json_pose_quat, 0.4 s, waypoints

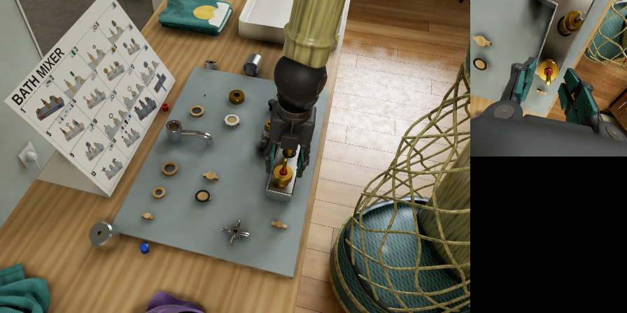R 586 -23 117, 1 0 -100, -89 45 -1, 50. Camera 845 462 797, -18 -60 -78, -96 29 0
{"arm": {"position": [0.586, -0.023, 0.117], "rotation": [0.003, -0.526, 0.851, -0.002], "gripper": 0.050}}

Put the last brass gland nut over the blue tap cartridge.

{"arm": {"position": [0.588, -0.049, 0.168], "rotation": [0.000, -0.580, 0.815, -0.003], "gripper": 0.058}}
